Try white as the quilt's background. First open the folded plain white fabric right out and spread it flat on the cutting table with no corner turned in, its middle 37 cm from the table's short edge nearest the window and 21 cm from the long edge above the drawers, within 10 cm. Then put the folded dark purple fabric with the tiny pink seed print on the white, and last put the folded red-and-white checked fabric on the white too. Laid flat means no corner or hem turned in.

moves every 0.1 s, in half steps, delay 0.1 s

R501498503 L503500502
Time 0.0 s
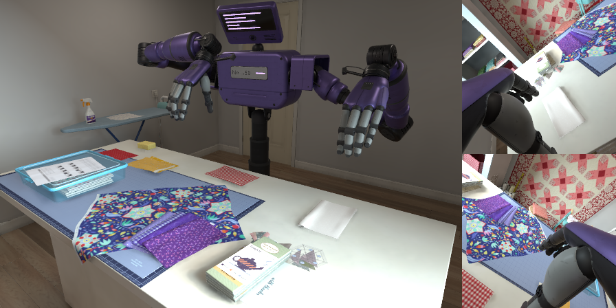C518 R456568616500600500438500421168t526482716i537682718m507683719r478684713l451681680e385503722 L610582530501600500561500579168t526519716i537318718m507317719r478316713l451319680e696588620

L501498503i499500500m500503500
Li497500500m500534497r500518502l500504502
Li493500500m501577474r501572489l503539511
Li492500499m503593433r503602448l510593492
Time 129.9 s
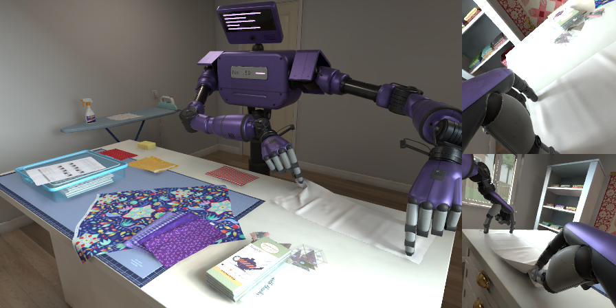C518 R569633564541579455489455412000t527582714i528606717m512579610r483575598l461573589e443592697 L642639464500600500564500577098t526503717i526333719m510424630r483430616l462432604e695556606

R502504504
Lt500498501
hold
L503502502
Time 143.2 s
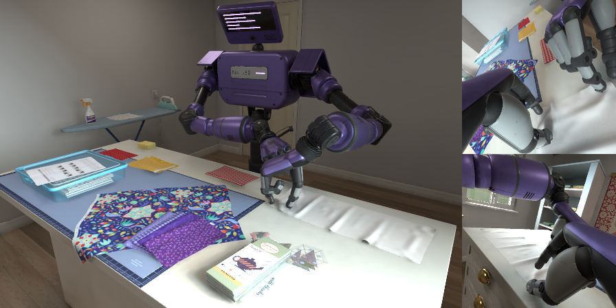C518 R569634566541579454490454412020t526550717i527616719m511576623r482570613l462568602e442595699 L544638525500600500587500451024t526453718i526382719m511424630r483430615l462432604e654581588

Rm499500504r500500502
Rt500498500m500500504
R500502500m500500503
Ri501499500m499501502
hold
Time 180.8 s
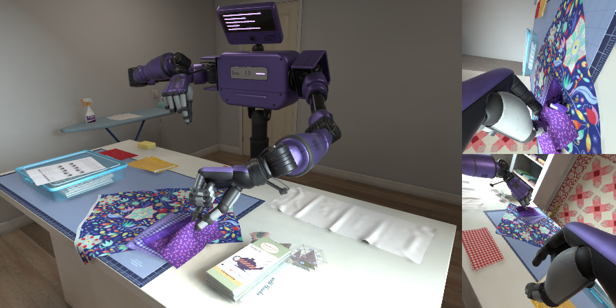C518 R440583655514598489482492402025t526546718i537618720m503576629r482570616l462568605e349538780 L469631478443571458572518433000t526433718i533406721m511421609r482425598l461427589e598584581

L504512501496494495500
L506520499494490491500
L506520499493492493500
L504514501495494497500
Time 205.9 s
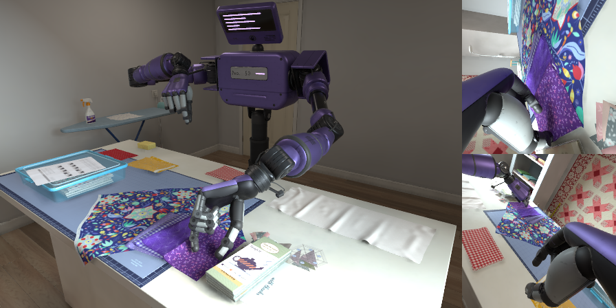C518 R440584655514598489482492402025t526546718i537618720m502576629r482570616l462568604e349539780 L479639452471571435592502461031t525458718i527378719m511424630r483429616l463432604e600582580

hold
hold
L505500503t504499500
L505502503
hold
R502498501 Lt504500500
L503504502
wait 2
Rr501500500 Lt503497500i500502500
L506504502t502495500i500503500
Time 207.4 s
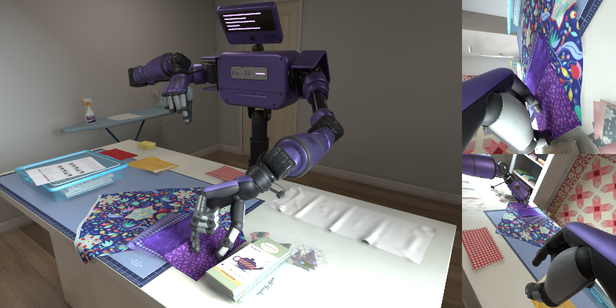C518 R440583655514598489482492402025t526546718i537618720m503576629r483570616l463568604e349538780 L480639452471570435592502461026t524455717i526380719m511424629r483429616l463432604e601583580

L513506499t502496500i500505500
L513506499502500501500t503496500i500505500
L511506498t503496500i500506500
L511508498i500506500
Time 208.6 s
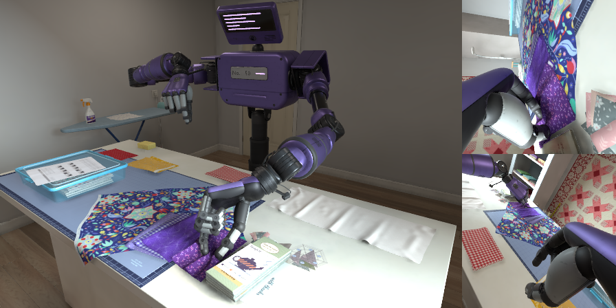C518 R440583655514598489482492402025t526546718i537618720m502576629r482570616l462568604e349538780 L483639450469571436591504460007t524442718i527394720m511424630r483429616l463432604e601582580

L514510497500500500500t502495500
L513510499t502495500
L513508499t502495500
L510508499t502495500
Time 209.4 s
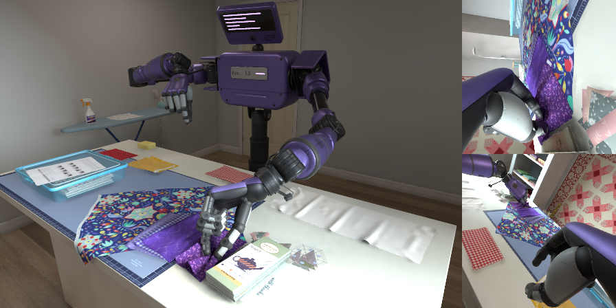C518 R440583655514598489482492402025t526546718i537618720m502576629r482570616l462568604e349538780 L484639450468570436591504459000t524433718i527394720m511424630r483429616l463432604e602583580

Lt503493499
Lt502493499
Lt502495500
Lt502497499i501506499
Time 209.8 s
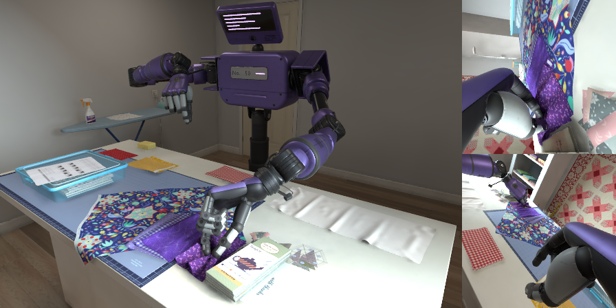C518 R440583655514598489482492402025t526546718i537618720m502576629r482570616l462568604e349538780 L484639450468570436591505460000t524427718i527394720m511424630r483429616l463432604e602583580

L507506500t504486495i503517495m500500496r500500496l500499497
Lt505475490i505528491m500501494r500500495l501499495
Lt504473489i505531489m500501494r500500495
L508506503i505529489m500500494r500500495l501499496
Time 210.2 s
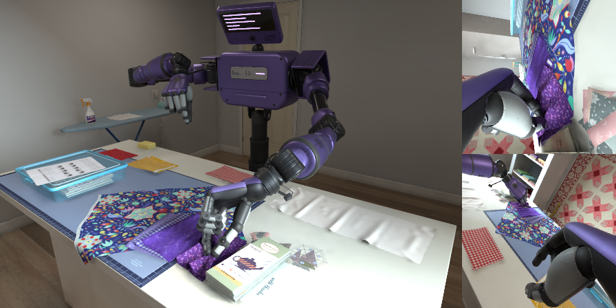C518 R440583655514598489482492402025t526546718i537618720m502576629r482570616l462568604e349538780 L484639450468570436591505460000t525423716i528399719m511424625r483429611l463431601e602582580

Lm500500494r500499495l501499496
Lt504473489m500500495r499499495l501499496
Lm500500495r499499495l500499496
Lm500500495r499499495l500499496
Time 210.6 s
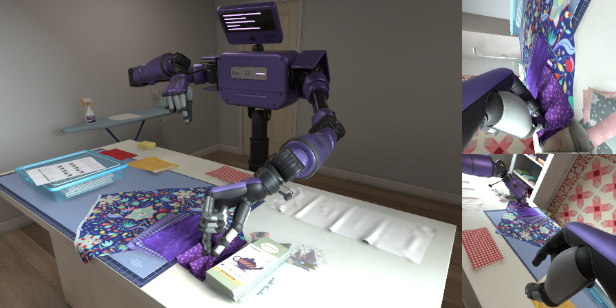C518 R440583655514598489482492402025t526546718i537618720m502576629r482570616l462568604e349538780 L484639450468570436591505460000t525423717i528399719m512424619r483429606l463430596e602582580

L508502503m500500495r500499495l500499496
L507488504m500499495r500499496l500499496
L504474505m500499496r500498497l500499497
L501462506t504475490i505527490m500498497r499498498l500498498
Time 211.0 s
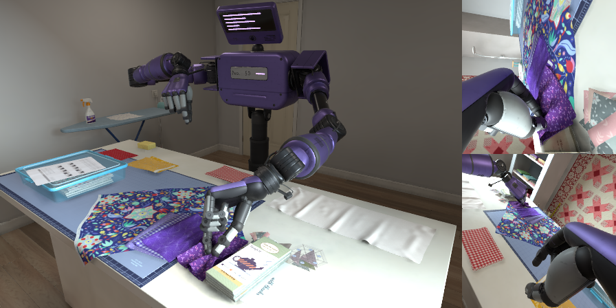C518 R440584655514598489482492402025t526546718i537618720m502576629r482570616l462568604e349539780 L484638450469571436592504460000t525423717i528399719m512423612r483428600l462428590e603582580

L500458507t504478491i504524491m499499498r499498498
L502460508t503484494i503518494m499499497r499498498l500499498
Rr501500500 L503462507t502490497i501512496r500498498
L501462506m500500499r500498499l501500500
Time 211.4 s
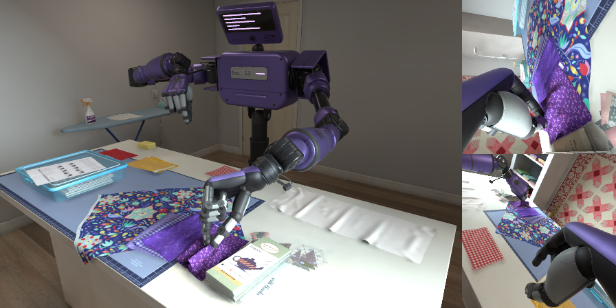C518 R440583655514598489482492402025t526546718i537618720m502576629r482570616l462568604e349538780 L484630451469571436592504460000t525423717i528399719m511421609r482426597l461426588e605580579

L501466506i502512496
Lm500500501
Rr499500500
Lt502487495i502515495r499500500l501501501
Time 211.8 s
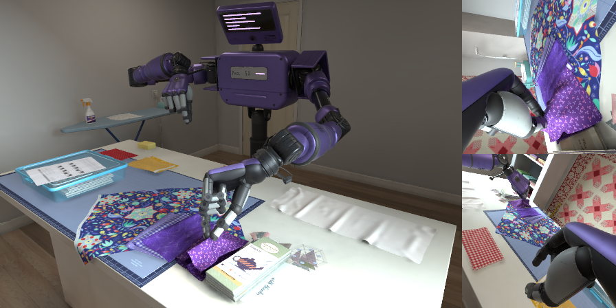C518 R440583655514598489482492402025t526546718i537618720m503576629r483570616l463568604e349538780 L484625452469571436592504460000t525423717i528399719m511421609r483424597l461426588e607578578

Lt502489496i502513496
L502494504
L502500504
L503514499500496500500
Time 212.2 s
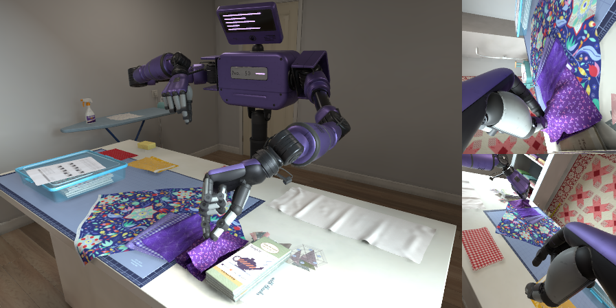C518 R440583655514598489482492402025t526546718i537618720m502576629r482570616l462568604e349538780 L484625452469571436591504460000t525423717i528399719m511421609r482425598l461427589e606578578

L505528496500494500500
L505532496498494499500t502488496i502514496
L505530496498494499500t502485494i502517494
L506528499498494499500t503482493i503520493
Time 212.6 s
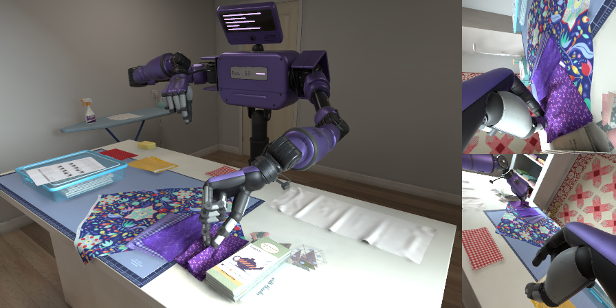C518 R440584655514598489482492402025t526546718i537618720m502576629r482570616l462568604e349538780 L484632450472571436593503463000t525423717i528400719m511421609r482425598l461427589e606580579

L506524499t503484494i503517494
L504512501i503517494
L506500502499498502500t502489496i501512496r500499499l501500500
L505494503
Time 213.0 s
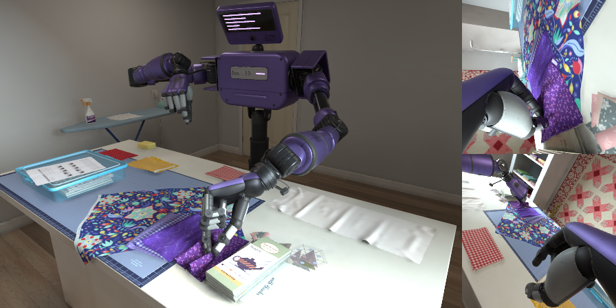C518 R440584655514598489482492402025t526546718i537618720m502576629r482570616l462568604e349538780 L484637449474571435594503465000t526423717i529400719m511421609r482425598l461427589e605582580

hold
Li502512496
Lt502492497i501510496m500501502r500500501l501500501
L501494503t501508500i500497499m500501503r500503507l502502506
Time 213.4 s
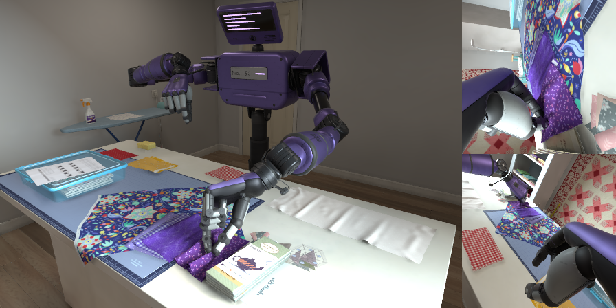C518 R440584655514598489482492402025t526546718i537618720m502576629r482570616l462568604e349538780 L484637450474571435594503466000t525424717i528400719m511421609r482424598l461427589e605582580

Lt502526501i499482500m500501510r500505514l502504512
Lt501532502i498479501m500502512r500503509l501503508
L501494503t500528501i498481501m500501508l500501503
L499494504m499500504r500500504l500500503
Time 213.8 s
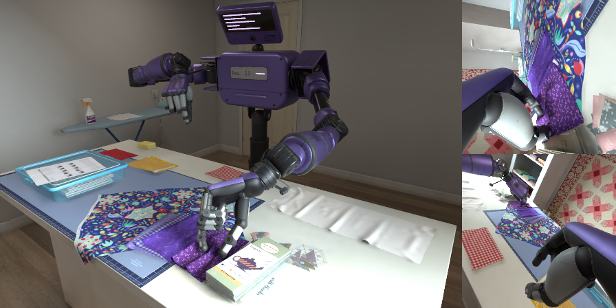C518 R440583655514598489482492402025t526546718i537618720m502576629r482570616l462568604e349538780 L484636450474571435594503466022t527451718i527382719m511423621r483429610l462431599e605582580

L498492506i500496500m499500504r500500504
L498490506
L498490503m500500504r500501503l501500502
L498490503m500500504l501501502
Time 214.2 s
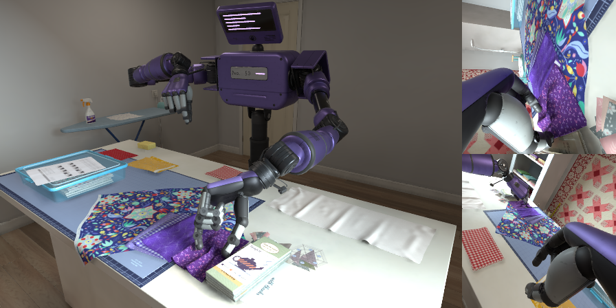C518 R440583655514598489482492402025t526546718i537618720m502576629r482570616l462568604e349538780 L483635450474571435594503466035t526460718i527375719m511424625r483429613l462431602e605582580

L498490503m500500504
L497490505m500500503
L497490505l500500501
L497492505
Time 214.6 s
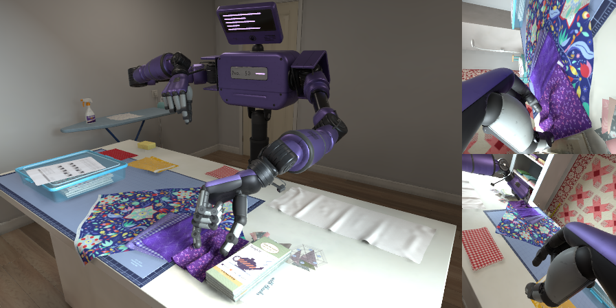C518 R440583655514598489482492402025t526546718i537618720m502576629r482570616l462568604e349538780 L482634450474571435594503466035t526460718i527375719m511424629r483430616l463432604e604581579

L498490503
L498490503
L497490505
L497492505
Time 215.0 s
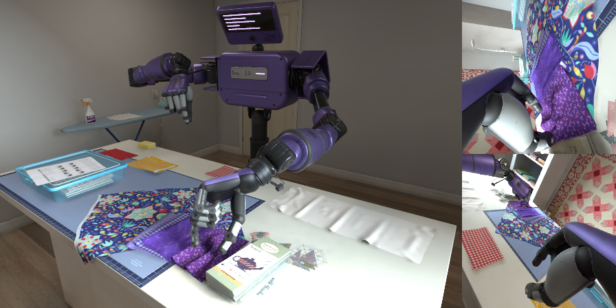C518 R440583655514598489482492402025t526546718i537618720m502576629r482570616l462568604e349538780 L480633450474571435594503466035t526460718i527375719m511424630r483430616l462432604e603580579

L495490504
L495490504
L498490503
hold
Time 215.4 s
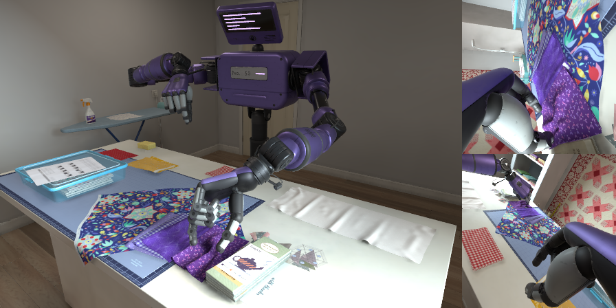C518 R440584655514598489482492402025t526546718i537618720m502576629r482570616l462568604e349538780 L479632451474571435594503466035t526460718i527375719m511424630r483430616l462432604e602580579

Rr501500500
hold
hold
L497492505504484498500t500494500i500505500
Rr499500500 L490488508508470498500
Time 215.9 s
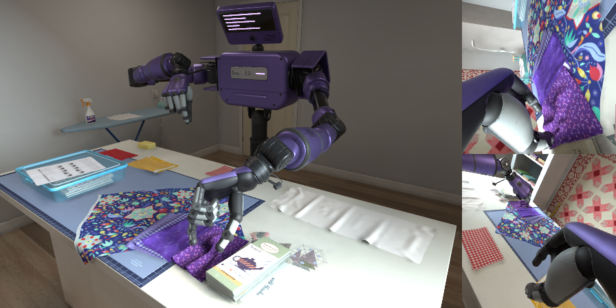C518 R440584655514598489482492402025t526546718i537618720m503576629r483570616l463568604e349538780 L479632451475571435594503467035t526460718i527375719m511424630r483430616l462432604e602580579

L483484511510464499500t500494500i500505500
L486484510510464499500t499500500i499500500
L487486508510466499500t500494499i500507499m500500498r500499498l501500498
L487488508507468500500t500499500i499503500m500500501r500499500l501500500
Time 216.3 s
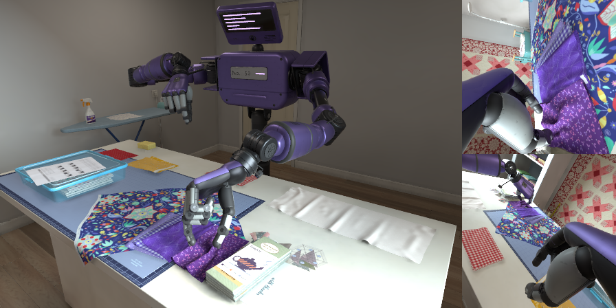C518 R440583655514598489482492402025t526546718i537618720m502576629r482570616l462568604e349538780 L477631452494578437600503494027t526455718i527379720m511424630r483430616l462432604e602577578

L485490509507466500500t501494499i501507499m500500499r500500499l501500499
L486492510508466503500t500502500i499500500m500499501r500500501l500500501
L488492507508466503500
L491498506508466503500
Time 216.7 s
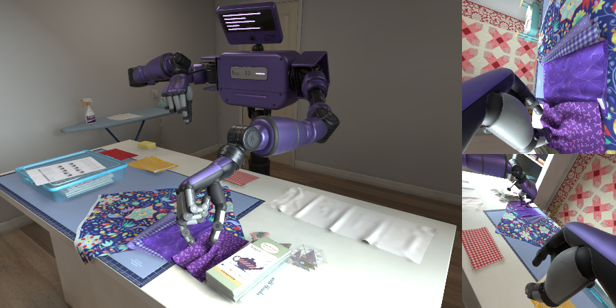C518 R440584655514598489482492402025t526546718i537618720m502576629r482570616l462568604e349538780 L475630453508582444598504520021t527451717i527384719m511424629r483430615l463431604e595574578

L490500505508466503500
L488498507508466503500
L490496508506466502500i501500500m499500501
L492498509506468502500
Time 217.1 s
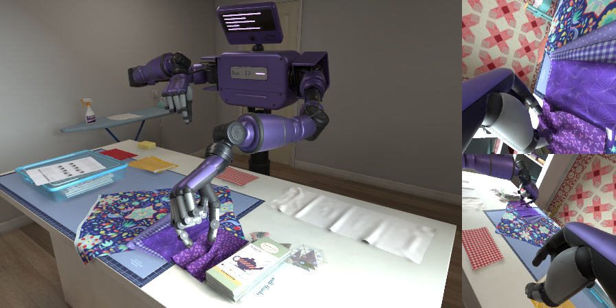C518 R440584655514598489482492402025t526546718i537618720m502576629r482570616l462568604e349538780 L473630453520587455589503546024t526453717i526383719m511424629r483429616l463431604e584572579

L496498507502480501500
Lm499500500
L504500505
hold
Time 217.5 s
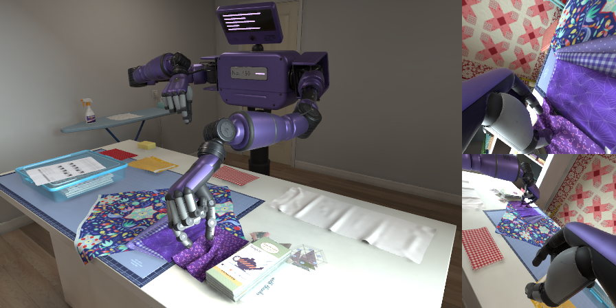C518 R440584655514598489482492402025t526546718i537618720m502576629r482570616l462568604e349538780 L472631454524588460582503556024t526453717i528382719m510424630r483429616l463431604e577569580

hold
hold
L502498504i500501500m499500500
hold
L501498503i501500500m499500500
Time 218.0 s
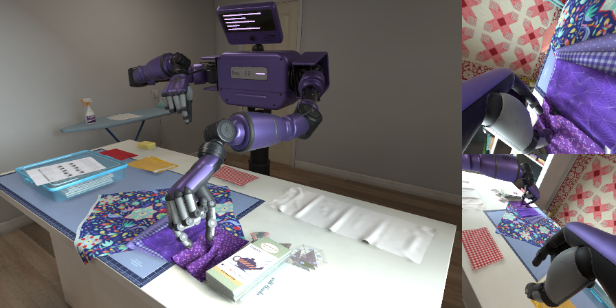C518 R440583655514598489482492402025t526546718i537618720m502576629r482570616l462568604e349538780 L472631454524588459583503556024t526453717i528383719m510424630r483429616l463431604e577570580

Lm498500500
hold
Li501500500
L506496506497508501500t500510500i500489500
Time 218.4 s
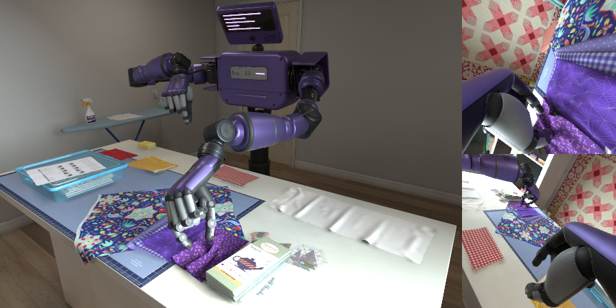C518 R440584655514598489482492402025t526546718i537618720m502576629r482570616l462568604e349538780 L472631454524588459583503556024t526453717i530383719m508424630r483429616l463431604e577570580

L507494507494524501500t500518501i500482500m499500500
L511494505489534502500i501484500
L512492503489536502500m499500500
L511494505491536503500i501498500
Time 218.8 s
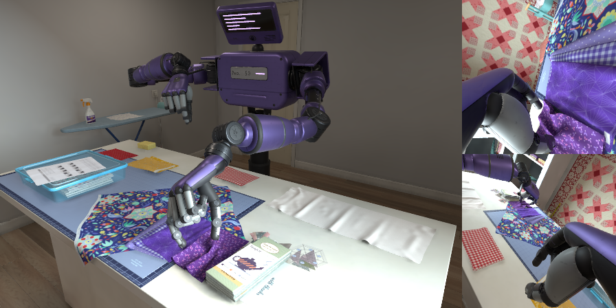C518 R440583655514598489482492402025t526546718i537618720m502576629r482570616l462568604e349539780 L472630454516585450592506540049t526470718i531366719m507424630r483429616l463431604e586573579

L509492504492536505500
L512496503493536503500
L514494504493536503500m501500500
L513498506493536503500
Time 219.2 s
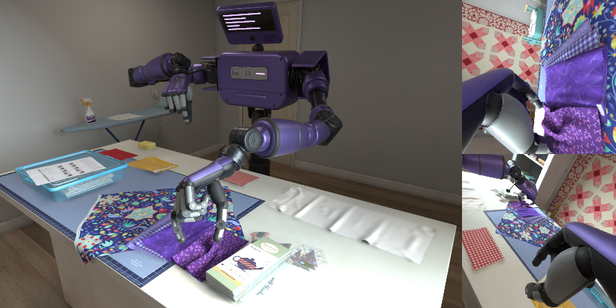C518 R440583655514598489482492402025t526546718i537618720m502576629r482570616l462568604e349539780 L473629455500580440599509512051t526471718i532365720m507424630r483429616l463431604e598577578

L514498504494536506500i499500500m501500500
Rr501500500 L514500504495536508500i496500500m501500500
L518502502496534507500m501500500
L517502504496534507500i499500500m500500501
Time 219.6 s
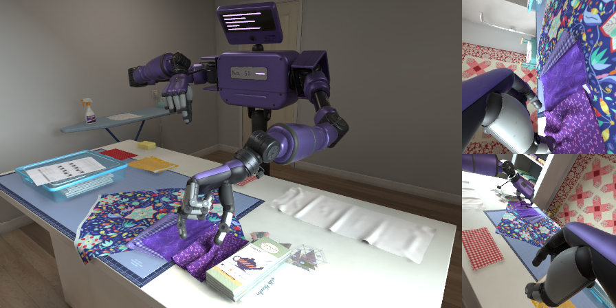C518 R440583655514598489482492402025t526546718i537618720m503576629r482570616l462568604e349539780 L474629456480576438598512483051t526471718i529365720m508424630r483429616l463431604e605580579

L513502506496534507500i499501500m500500501
Rr499500500 L513504506494536506500m501500500
L512504503494534506500i498501500m501500500
L508506505497526505500
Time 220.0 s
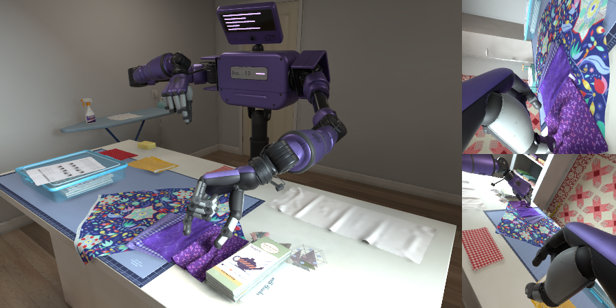C518 R440583655514598489482492402025t526546718i537618720m502576629r482570616l462568604e349539780 L476630456460570441589514456051t526471718i528365720m509424630r483429616l463431604e604582580

L503512509500512500500i499500500m501500500
L500510507i499500500
L501502506
hold
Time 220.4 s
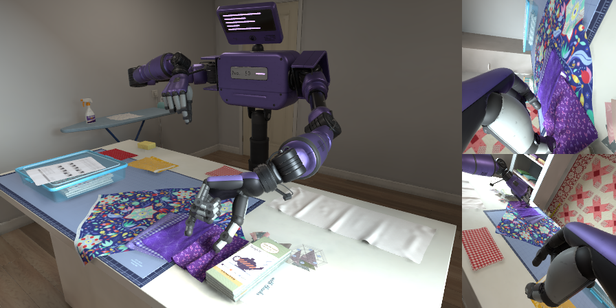C518 R440584655514598489482492402025t526546718i537618720m502576629r482570616l462568604e349538780 L476632457453569445584515448051t526471718i527365720m510424630r483429616l463431604e597580579

hold
L504496505500500500500
hold
hold
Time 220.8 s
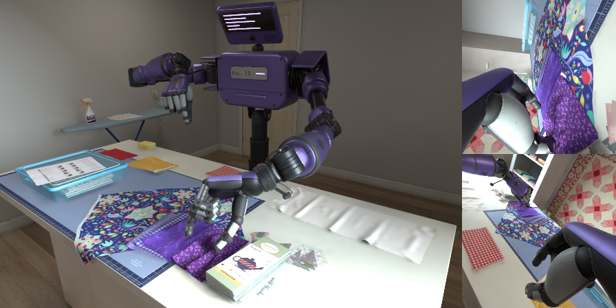C518 R440583655514598489482492402025t526546718i537618720m502576629r482570616l462568604e349538780 L476633457454569445584515448051t526471718i526364720m510424630r483429616l463431604e598579579

L505496503
L505500503
L504502505
L504504505
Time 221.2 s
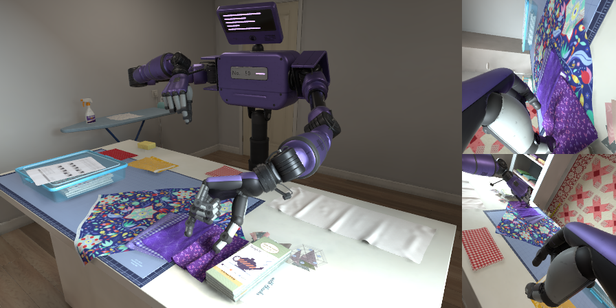C518 R440583655514598489482492402025t526546718i537618720m502576629r482570616l462568604e349538780 L476633457454569445584515448051t526471718i526364720m510424630r483429616l463431604e597579579

L505504503
L507504504
L506502506
L503504507
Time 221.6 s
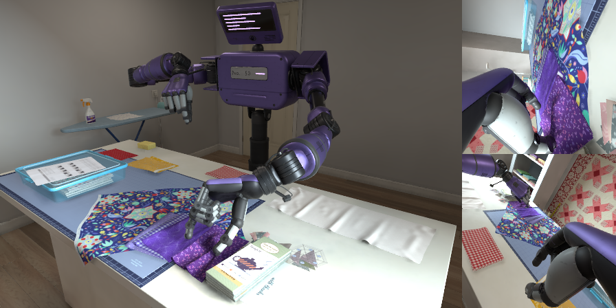C518 R440584655514598489482492402025t526546718i537618720m502576629r482570616l462568604e349538780 L476635457454570445584515448051t526471718i526364720m510424630r483429616l463431604e596579580

L504502505
L504502505
L506502506
L506504506
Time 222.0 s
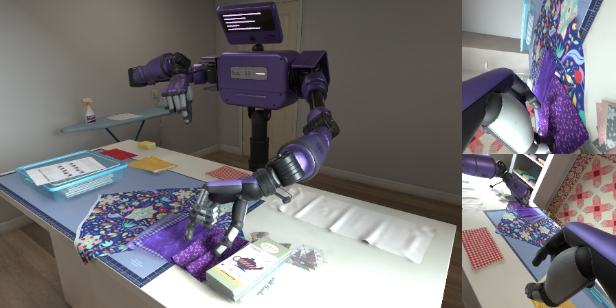C518 R440584655514598489482492402025t526546718i537618720m502576629r482570616l462568604e349538780 L476637457454569445584515448051t526471718i526364720m510424630r483429616l463431604e596580580

L504504505
L504506505
L505508503t502500500
R502500501 L505496503t504500500
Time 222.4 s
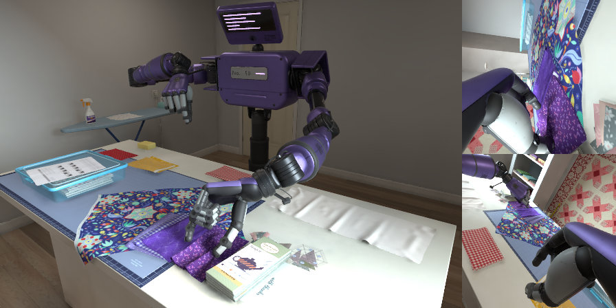C518 R440583655514598489482492402025t526546718i537618720m502576629r482570616l462568604e349538780 L476638457454569445584514448050t523470718i526364720m510424630r483429616l463431604e596581580

Lt507503500
Lt509506501
Lt508504500
L503494507
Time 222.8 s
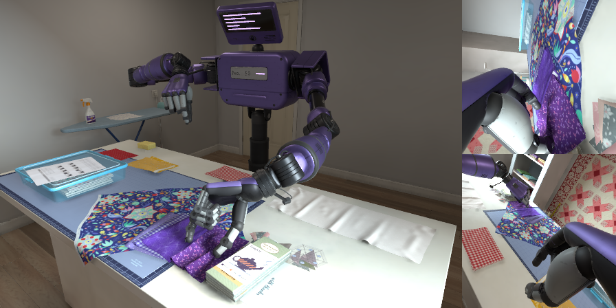C518 R440584655514598489482492402025t526546718i537618720m502576629r482570616l462568604e349539780 L476637457454569445584514448051t525472717i526364720m510424630r483429616l463431604e596580580

Lt506501500
hold
Rr501500500 L507500504
L507502504
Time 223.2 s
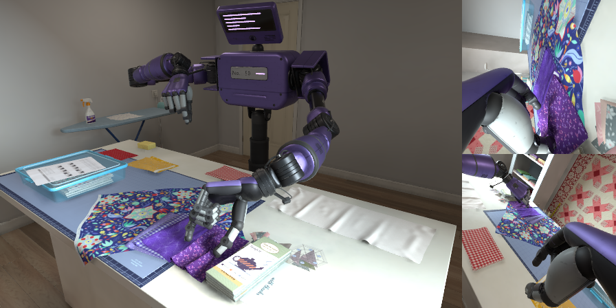C518 R440584655514598489482492402025t526546718i537618720m502576629r482570616l462568604e349539780 L476637457454569445584514447052t527472717i526364720m510424630r483429616l463431604e596580580

Lt505500501
Lt504500501
Rr499500500 L511502502
R502498501 L514502500
L513500499
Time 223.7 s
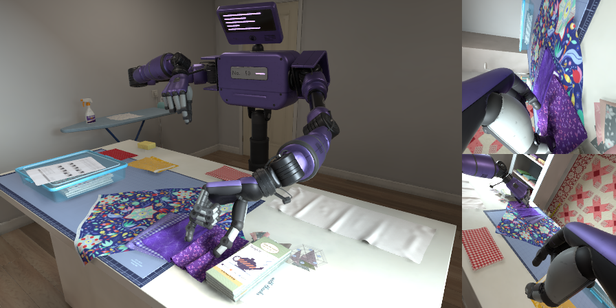C518 R440584655514598489482492402025t526546718i537618720m503576629r482570616l463568604e349539780 L476637457454570444584514448049t525469717i526364720m510424630r483429616l463431604e596580580

L510496499t506506501
L509494501t507508501
L508494503t507509501
L509498504
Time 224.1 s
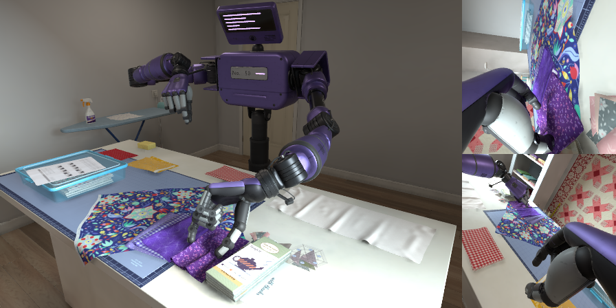C518 R440584655514598489482492402025t526546718i537618720m502576629r482570616l462568604e349539780 L478637455454569445584514448047t526468718i526364720m510424630r483429616l463431604e596579579

Lt505507501
hold
Lt503506500
hold
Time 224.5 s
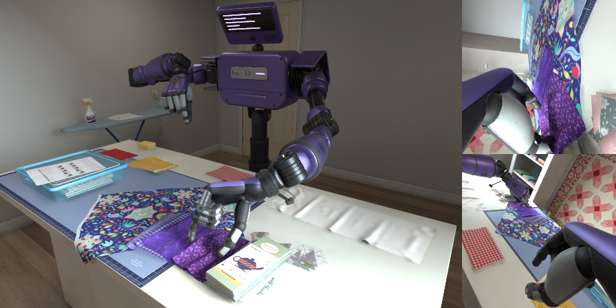C518 R440584655514598489482492402025t526546718i537618720m502576629r482570616l462568604e349539780 L478636455454569445584514448051t528472718i526364720m510424630r483429616l463431604e595579579

Lt501497500i500505500
L506504502499492497500t499496500
L501504498498486496500t500496500i500505500
L499500497498486496500t501496500i500505500
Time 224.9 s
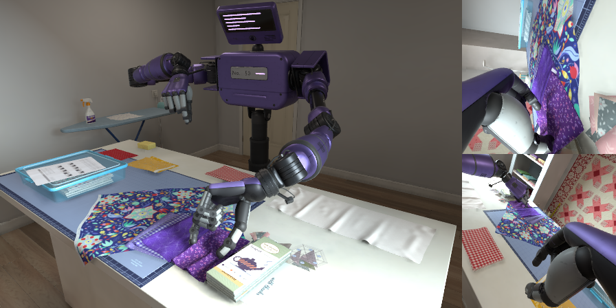C518 R440584655514598489482492402025t526546718i537618720m502576629r482570616l462568604e349539780 L478637455457570443586512450046t525468718i527368720m510424630r483429616l463431604e597580579

L508500495498490496500i500505500
L508502498498494496500t501496500i499505500
L508504498496494495500t501496501i499505500
L508502498496494495500t502495501i500506500
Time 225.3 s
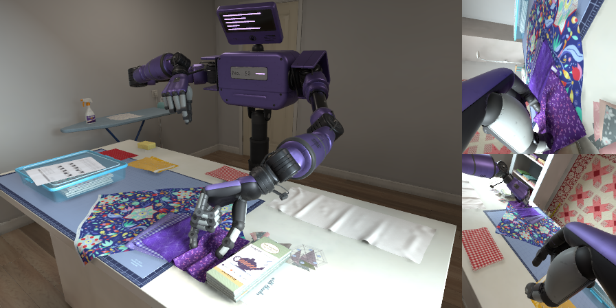C518 R440584655514598489482492402025t526546718i537618720m502576629r482570616l462568604e349539780 L479638453465571439590507457037t524462717i526373720m510424630r483429616l463431604e600581580

L508502498498494496500t502494501i500506500
L508504498499494497500t502492500i500506500
L510504499498496499500t502492500i500506500
Lt502493500i499507500
